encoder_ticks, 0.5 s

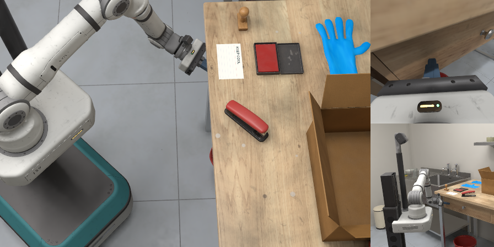R joints -85 67 93 -102 66 -20, 310 596 51, 92 24 -31, 26 -97 0, 0. Torso joints 470. Camera 838 -141 1566, -29 31 -90, 73 68 0
1080,2807,3110,884,2800,1816,0,470

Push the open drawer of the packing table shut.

1027,2736,3250,915,2780,1887,40,470
